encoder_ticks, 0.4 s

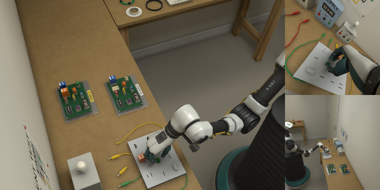R joints 41 -2 89 -8 -88 9, 620 -240 52, 0 -1 -100, 98 -19 0, 25, tips 15 27 124, 24 67 125, 6 67 125, -10 40 66, -22 39 60. Torso joints 278. Base. Camera 953 172 1140, -33 -51 -80, -84 55 -1
2512,2030,3063,1953,1044,2146,25,15,27,124,24,67,125,6,67,125,-10,40,66,-22,39,60,278,0,0,2048

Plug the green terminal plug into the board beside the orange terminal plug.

2491,2031,3051,1954,1078,2158,25,15,26,124,24,67,125,7,67,125,-10,41,65,-22,39,60,278,0,0,2048
